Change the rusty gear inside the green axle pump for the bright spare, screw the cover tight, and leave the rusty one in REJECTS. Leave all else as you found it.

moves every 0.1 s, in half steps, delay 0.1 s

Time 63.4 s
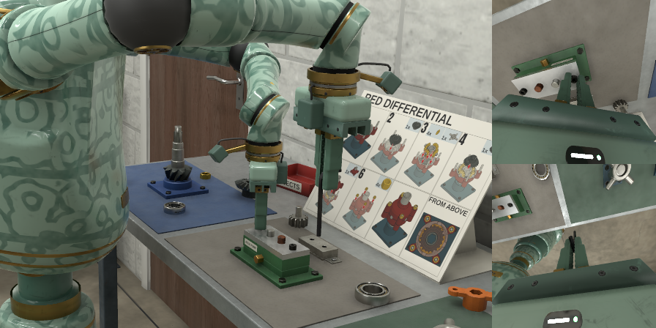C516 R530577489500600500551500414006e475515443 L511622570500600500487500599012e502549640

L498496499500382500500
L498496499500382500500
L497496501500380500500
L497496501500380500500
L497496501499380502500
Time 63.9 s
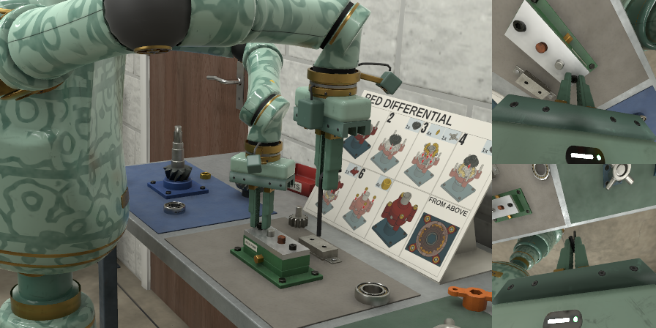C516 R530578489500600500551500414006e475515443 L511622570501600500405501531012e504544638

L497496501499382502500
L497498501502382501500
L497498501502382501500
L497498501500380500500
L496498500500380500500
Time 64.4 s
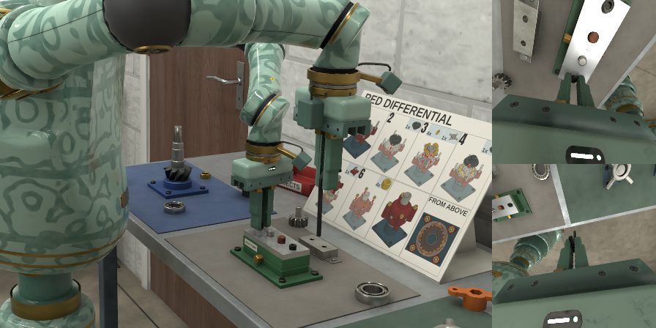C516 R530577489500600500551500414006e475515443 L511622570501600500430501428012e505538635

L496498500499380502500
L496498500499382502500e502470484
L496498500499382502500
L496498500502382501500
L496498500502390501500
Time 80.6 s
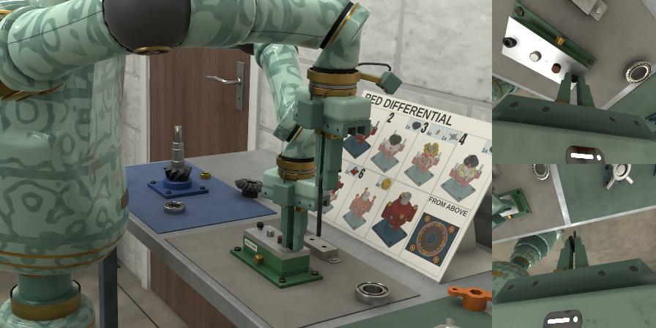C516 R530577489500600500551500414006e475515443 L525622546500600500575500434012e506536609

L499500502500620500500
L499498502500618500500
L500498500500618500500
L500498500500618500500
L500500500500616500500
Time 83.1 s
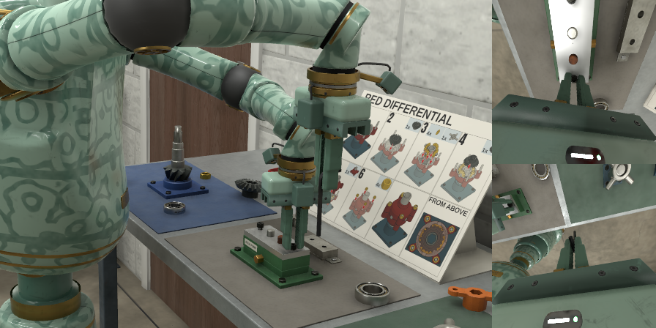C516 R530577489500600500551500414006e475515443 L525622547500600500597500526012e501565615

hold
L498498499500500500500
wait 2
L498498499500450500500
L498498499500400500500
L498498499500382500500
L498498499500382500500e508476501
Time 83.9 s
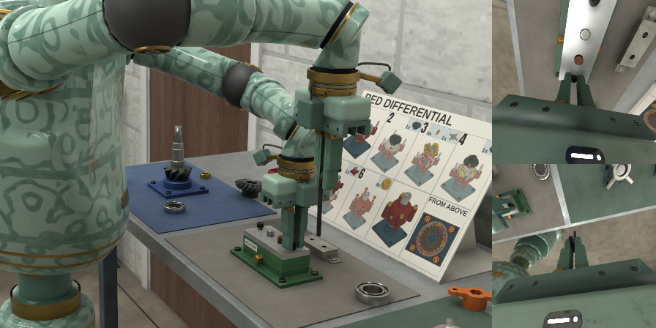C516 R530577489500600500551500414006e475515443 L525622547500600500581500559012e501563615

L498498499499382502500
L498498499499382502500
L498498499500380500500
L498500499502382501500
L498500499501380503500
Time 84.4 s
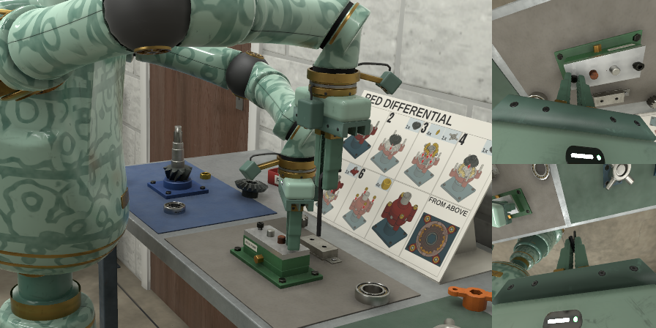C516 R530577489500600500551500414006e475515443 L525622547500600500482500598012e503558615

L497500501500382500500
L497500501500382500500
L497500501499380502500
L497500501499380502500
L497500501501380503500
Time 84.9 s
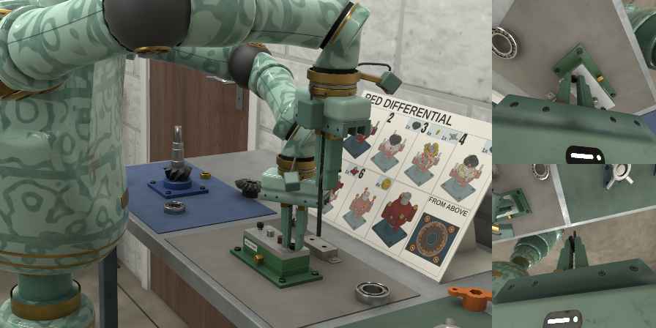C516 R530577489500600500551500414006e475515443 L525622547500600500404500527012e504553615

L497500501501382503500
L497500501502382501500
L497500501500382500500e505470493
L497500501500382500500
L497500501499380502500
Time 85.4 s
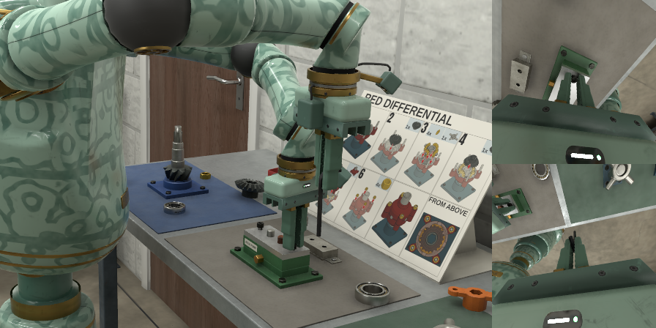C516 R530577489500600500551500414006e475515443 L525622547501600500434500425012e505546613

L497500501499382502500
L496500500502382501500
L496500500502380501500
L496500500499380502500
L496500500499390502500
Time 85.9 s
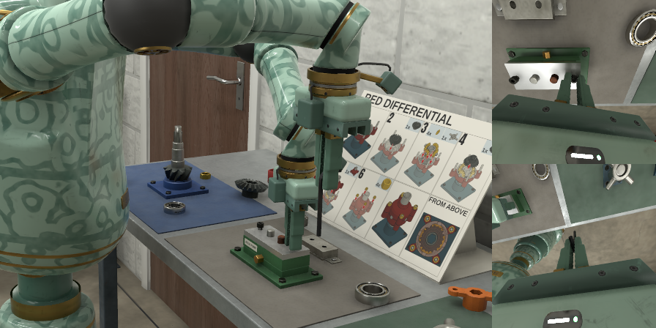C516 R530577489500600500551500414006e475515443 L525622547500600500540500408012e506539610

L497500501500432500500
hold
hold
hold
L497500501500546500510
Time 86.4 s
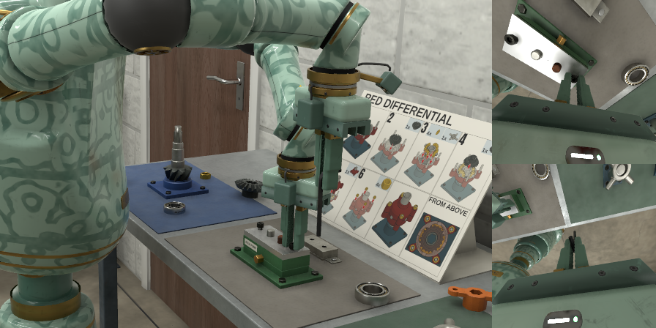C516 R530577489500600500551500414006e475515443 L525622547500600500581500441012e506536609

L497500501500592500507
L497500501500610500500
L500498500500610500500
L500498500500608500500
L500500500500610500500e499518504
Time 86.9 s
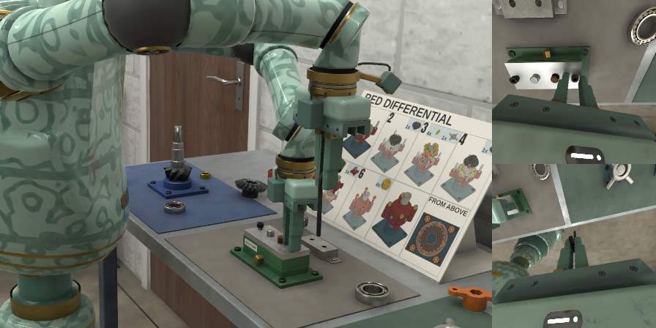C516 R530577489500600500551500414006e475515443 L525622547500600500519500402019e506541612

L500500500501610498500
L500498500501610498500
L498498499500610500500
L498500499500610500500
L500500500500610500500
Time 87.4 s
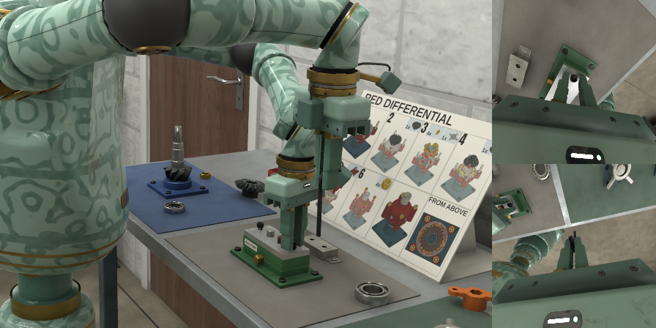C516 R530577489500600500551500414006e475515443 L525622547500600500425500434019e505547613

L500498500498608499500
L499498502498610499500
L499500502500610500500
L498500499501610498500
L499500497501610498500
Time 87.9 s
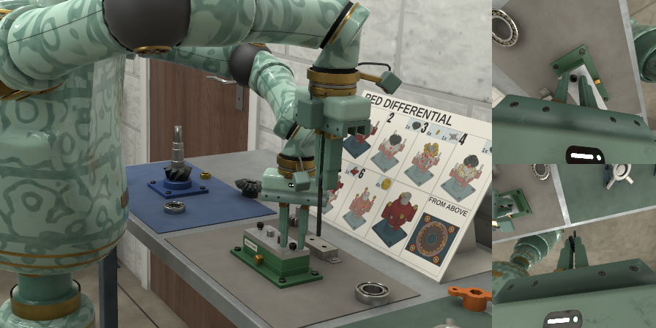C516 R530577489500600500551500414006e475515443 L525622547499600500405500531019e504553615

L498500499500610500500
L500498500500610500500
L499498502498610499500
L498498499498608499500
L498500499501610498500
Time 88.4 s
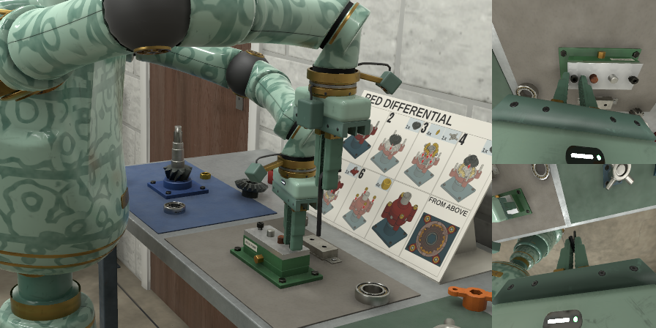C516 R530577489500600500551500414006e475515443 L525622547499600500478500598019e503558615

L500500500501608498500
L500500500498608499500
L499500502498608499500
L497500501500608500500
L500498500501602498500
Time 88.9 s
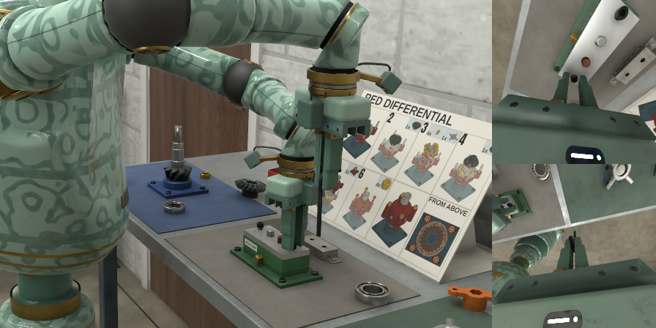C516 R530577489500600500551500414006e475515443 L525622547500600500573500569019e501563615

L500498500501564498500
L498498499500524500500
hold
L500500500500500500489
hold
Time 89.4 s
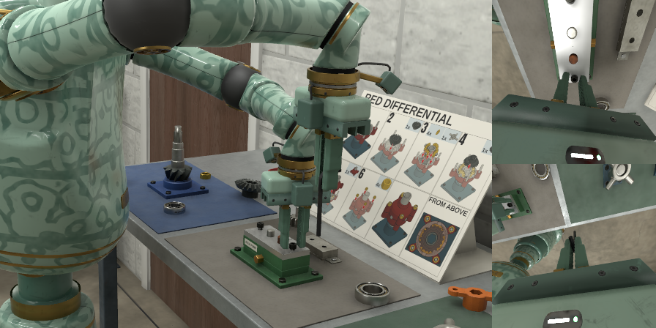C516 R530577489500600500551500414006e475515443 L525622547500600500597500525019e501565615

hold
hold
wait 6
L499500502500450500500
L499500502500400500500
L499500502500382500500
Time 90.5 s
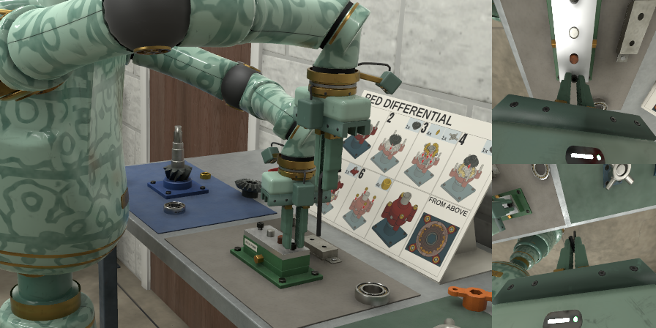C516 R530577489500600500551500414006e475515443 L525622547500600500592500539012e501564615

L497500501500382500500
L497500501500382500500
L497500501499382502500e509478499
L497502501499382502500
L497502501501382503500
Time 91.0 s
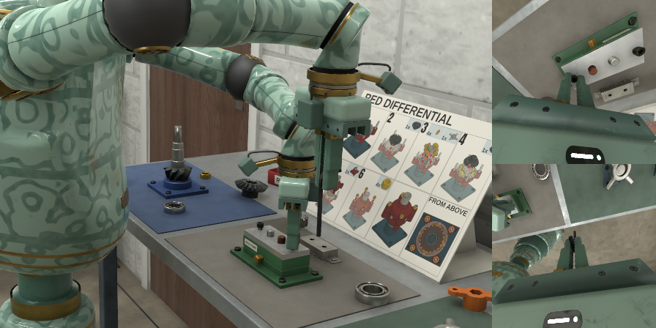C516 R530578489500600500551500414006e475515443 L525622547500600500505500600012e503559615

L497502501501382503500
L497502501502380501500
L497502501502382501500
L497502501500382500500
L497502501499382502500
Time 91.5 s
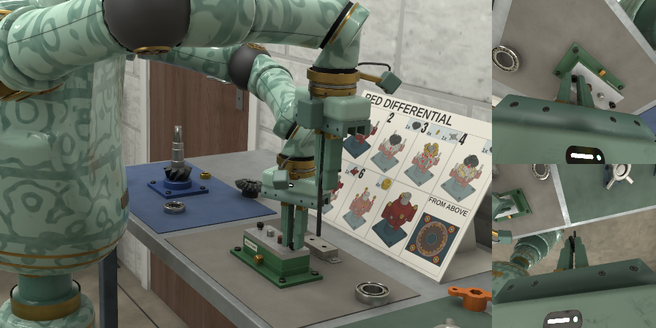C516 R530577489500600500551500414006e475515443 L525622547500600500412500547012e504554615

L497502501499382502500
L497502501501380503500
L497502501501382503500
L497502501502382501500
L497502501502382501500
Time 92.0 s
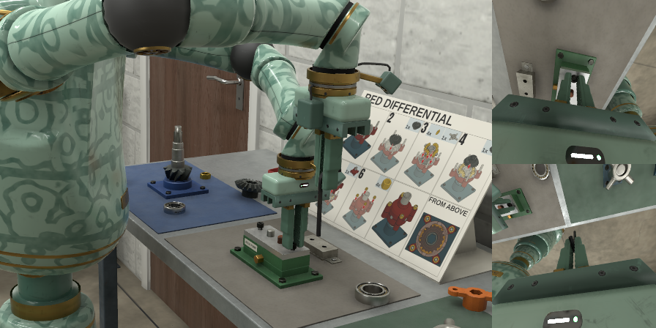C516 R530577489500600500551500414006e475515443 L525622547500600500419500441012e505548614

L497502501500382500500e503470493
L497502501500380500500
L497500501499382502500
L497500501499380502500
L497500501502382501500
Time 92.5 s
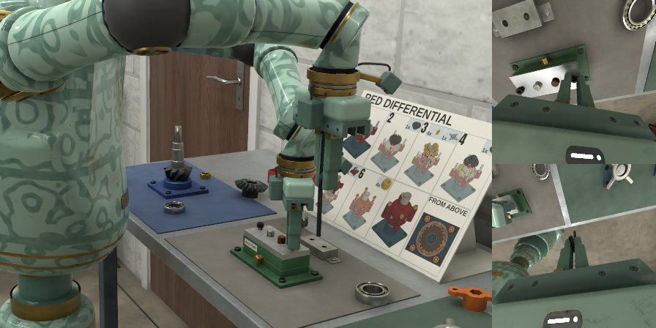C516 R530577489500600500551500414006e475515443 L525622547500600500518500402012e506541612

L497500501502390501500
L497502501500430500500
hold
hold
hold
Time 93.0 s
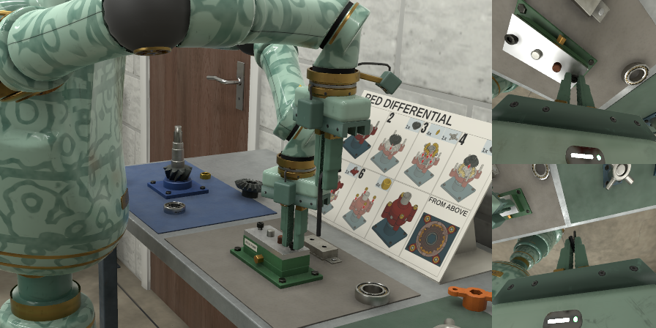C516 R530577489500600500551500414006e475515443 L525622547500600500581499441012e506536609

L500500500500500500500
hold
hold
hold
L500500500500500500500
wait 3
L497500501502548501510
L497500501500594500507
L497500501500608500500
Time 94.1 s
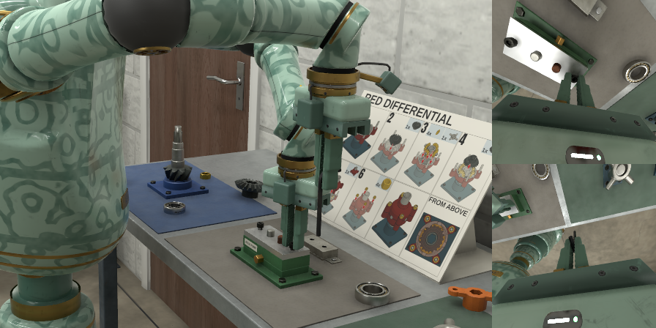C516 R530577489500600500551500414006e475515443 L525622547500600500572500430019e506537609

L499500502500608500500
L500500500500610500500
L500500500498610499500
L500498500498610499500
L498498499501610498500
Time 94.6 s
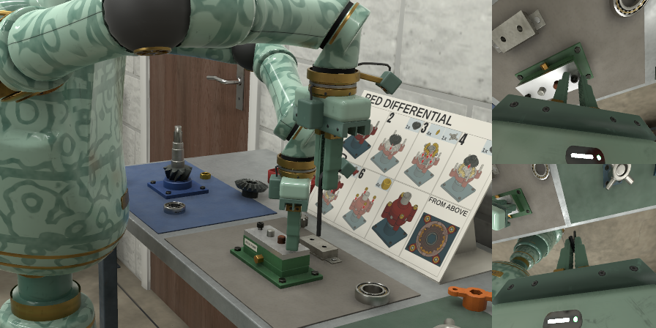C516 R530577489500600500551500414006e475515443 L525622547500600500477500403019e506545613

L498500499501608498500
L500500500500608500500
L500500500500610500500
L500498500500610500500
L498498499500610500500
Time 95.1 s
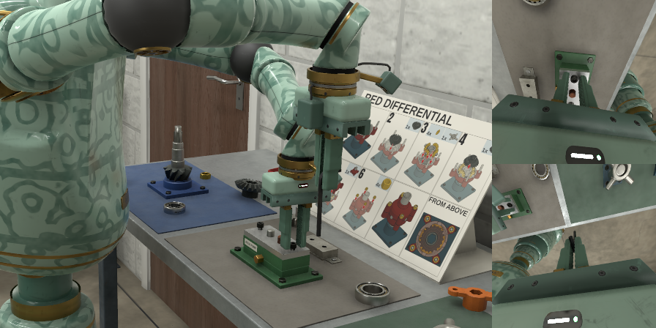C516 R530577489500600500551500414006e475515443 L525622547500600500404500470019e505551614

L497500501498610499500e499512504
L499500502499608497500
L500498500501610498500
L498500499500610500500
L498500499500608500500
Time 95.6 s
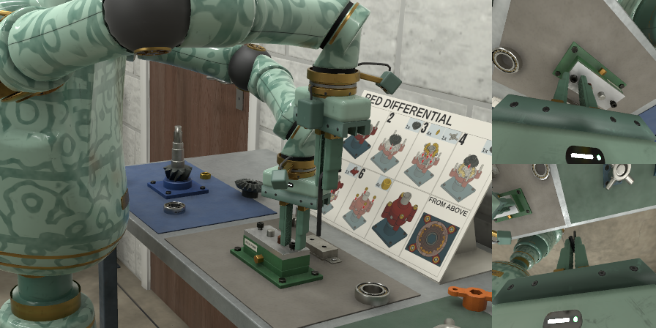C516 R530577489500600500551500414006e475515443 L525622547500600500426500567019e504555615

L500500500498610499500
L500498500498608499500
L499500502501608498500
L498498499501610498500
L498498499498610499500
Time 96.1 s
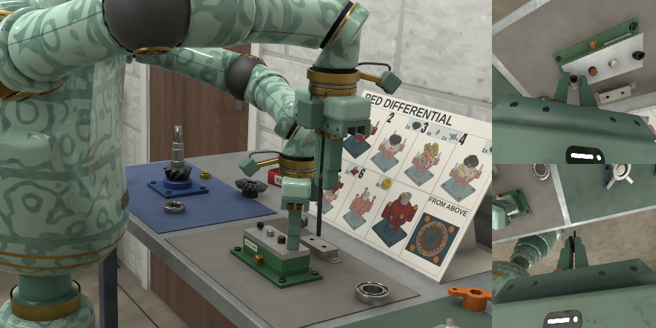C516 R530577489500600500551500414006e475515443 L525622547500600500520500598019e503560615

L500500500498610499500
L499500502501610498500
L498498499501602498500
L498498499500564500500
L500500500500522500500
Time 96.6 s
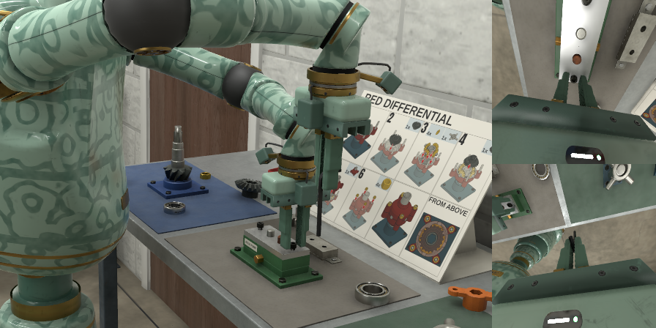C516 R530577489500600500551500414006e475515443 L525622547500600500594500534019e501565615

hold
L500500500500500500489
hold
L497498501
hold
hold
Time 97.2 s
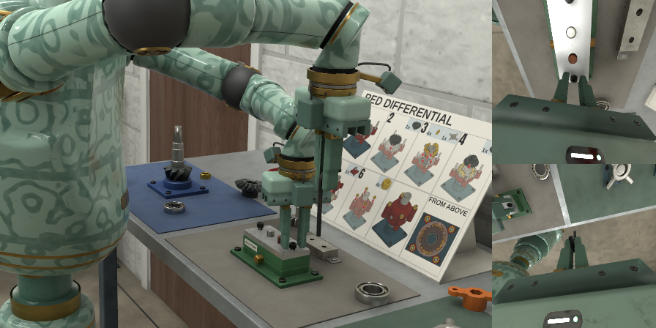C516 R530577489500600500551500414006e475515443 L525622547500600500597500525019e501565615

hold
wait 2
L500500500500450500500
L500500500500400500500
L500500500500382500500
L500500500500380500500
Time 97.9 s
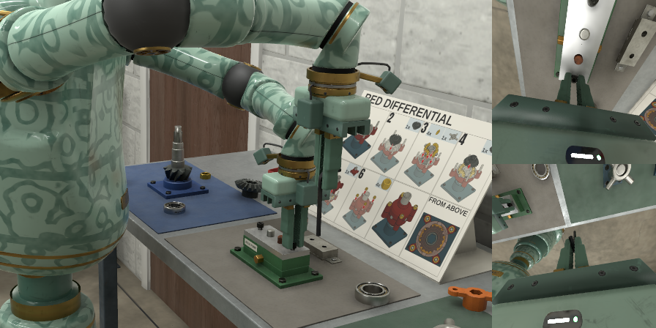C516 R530577489500600500551500414006e475515443 L525622547500600500582500558012e502564615

L500500500500382500500
L500500500500380500500
L500500500500382500500
L500500500500380500500
L499500502499382502500
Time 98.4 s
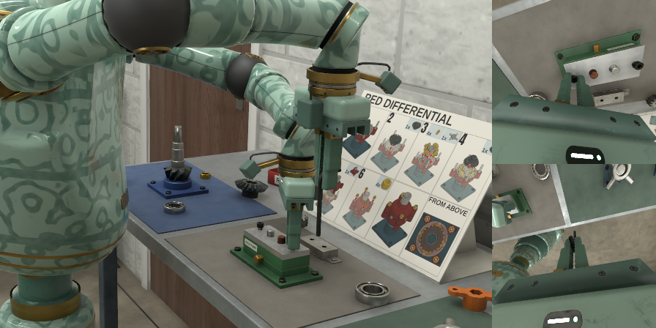C516 R530577489500600500551500414006e475515443 L525622547500600500483500599012e503559615

L499500502499382502500
L499500502502380501500
L499500502502382501500
L497500501500380500500
L497500501500380500500
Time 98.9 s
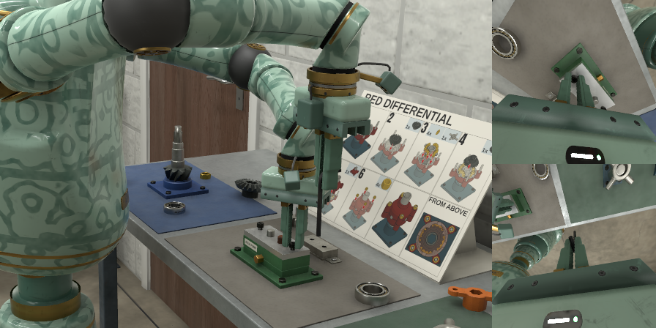C516 R530577489500600500551500414006e475515443 L525622547500600500404500528012e504554615

L497500501501380503500
L497500501501382503500
L497500501500382500500e504470495
L497500501500380500500
L497500501501382503500
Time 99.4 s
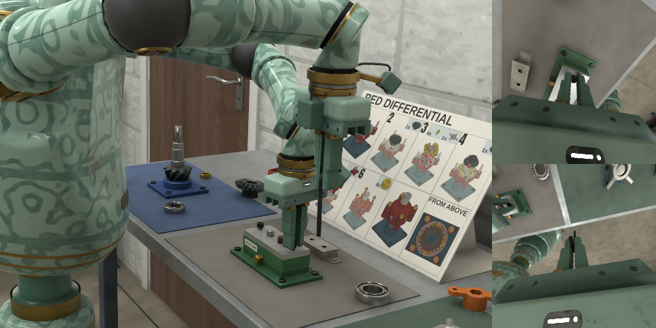C516 R530577489500600500551500414006e475515443 L525622547501600500434500425012e506547614

L497500501501382503500
L497500501500380500500
L497500501500380500500
L497498501500380500500
L497498501500390500500
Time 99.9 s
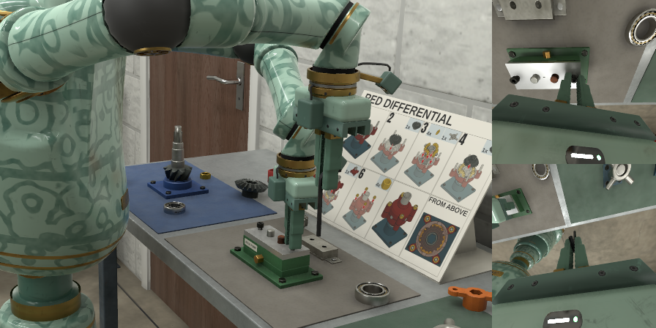C516 R530577489500600500551500414006e475515443 L525622547500600500539500408012e506540611

L497498501500432500500
L497498501500476500500
hold
hold
L497498501499500502510
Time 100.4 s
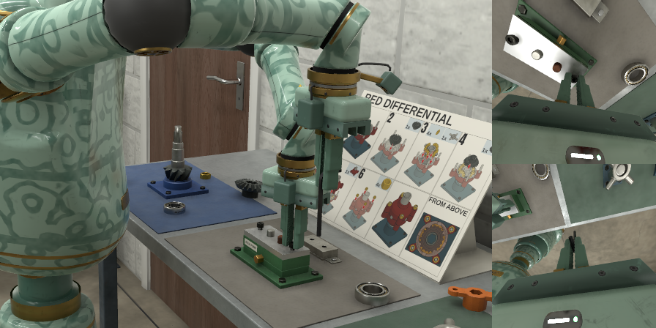C516 R530577489500600500551500414006e475515443 L525622547501600500580499441012e506536610

L497498501499500502507
L498498499500502500500
L500498500
L500496500
L500484500
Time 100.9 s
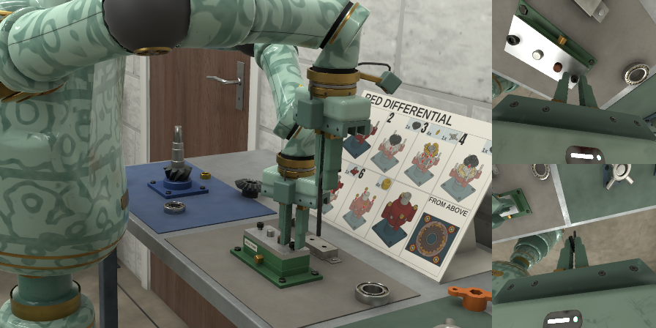C516 R530577489500600500551500414006e475515443 L525621547500600500580500440019e506537610

L497474501500506500540
L495474509500534500540
L491480514500564500540
L489490517500586500519
L488498521500598500500
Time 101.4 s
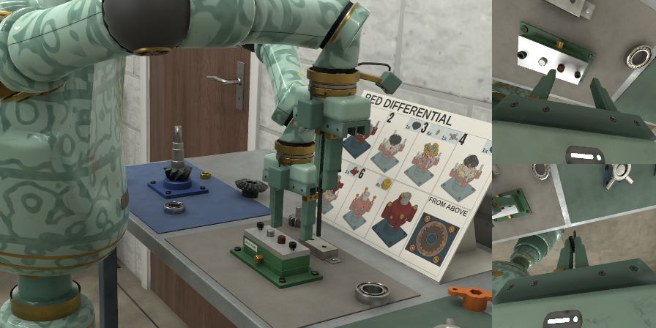C516 R530577489500600500551500414006e475515443 L524616549500600500556500417076e506534613

L488500521500600500500
L486500520500602500500
L488500521501604498500
L487500523500602500500
L488500521500598500500
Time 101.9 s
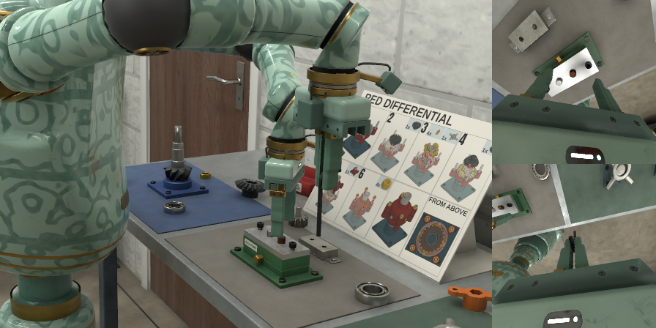C516 R530577489500600500551500414006e475515443 L520616554500600500464500407076e506540622

L487502518500592500500
L491500514500572500500
L495500509500546500500
L496500505500522500500
L497500501500506500500
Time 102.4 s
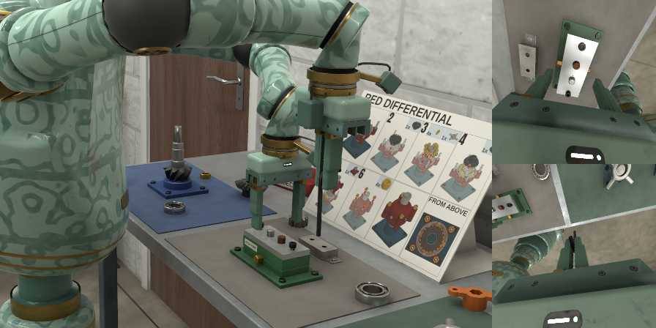C516 R530577489500600500551500414006e475515443 L518617558500600499414500448076e506545628

hold
hold
L500508500
L500518500
L500528500
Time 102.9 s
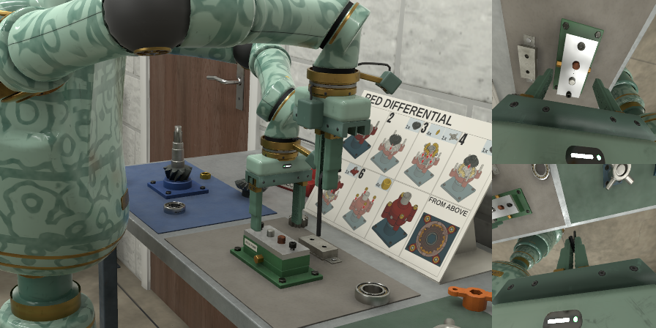C516 R530577489500600500551500414006e475515443 L518618558500600500414500449076e506546628

L498532499
L498530499
L500522500
L500512500
hold
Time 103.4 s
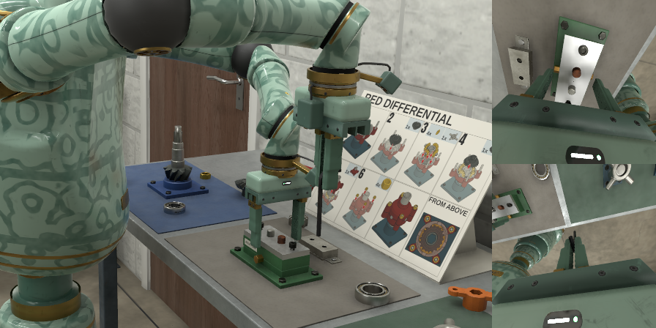C516 R530577489500600500551500414006e475515443 L518625558500600500414500449076e505551627

hold
L497498501501500498460
L497498501501500498460
L500498500500500500460
L500500500500500500490
L498498499500500500490
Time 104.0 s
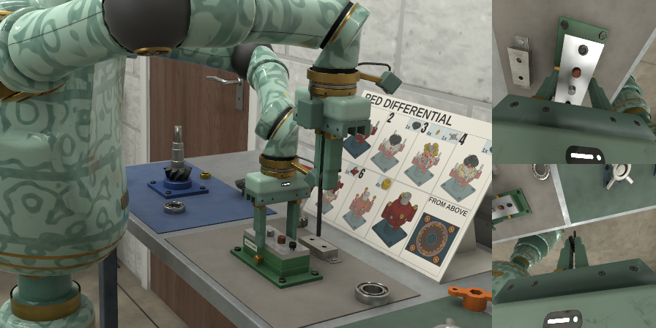C516 R530577489500600500551500414006e475515443 L518625558500600500414500449056e505551627

L498494499500500500490
L500488500
L500482500
L497480501
L497474501
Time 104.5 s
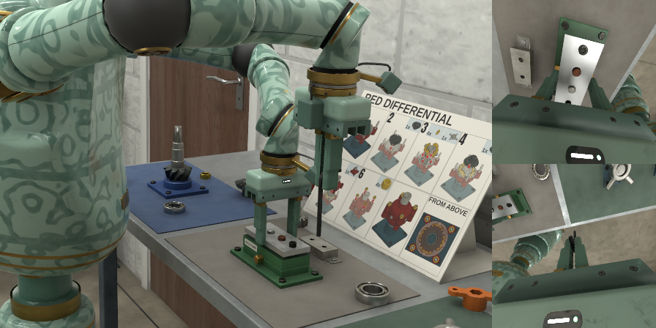C516 R530577489500600500551500414006e475515443 L518623558500600500414500449056e505550627

L500468500
L500468500
L500472500
L497484501
hold
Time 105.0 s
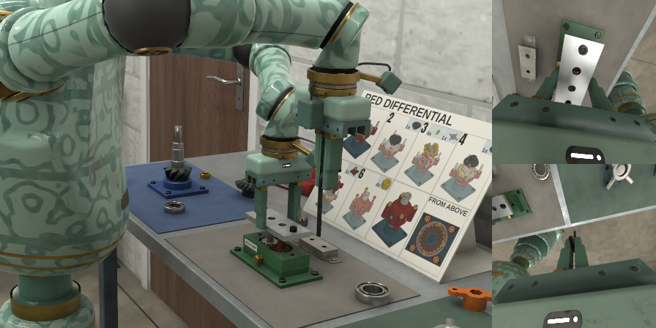C516 R530577489500600500551500414006e475515443 L518616558500600500414500449056e506545627

L500498500
hold
hold
L488498510500518500500
L474498524500540500500
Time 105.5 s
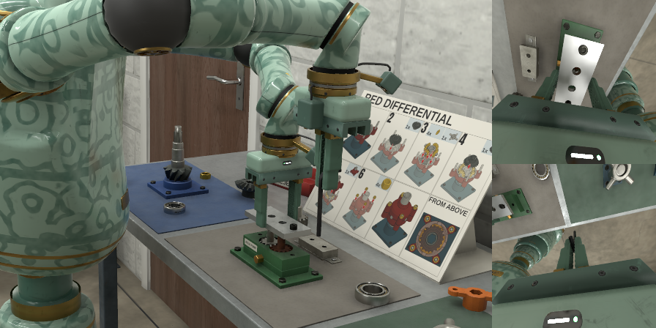C516 R530577489500600500551500414006e475515443 L518616558500600500414500449056e506544627

L454498542500570500500
L438498558500594500500
L430498566500606500500
L430498566502608501500
L428502565502610501500
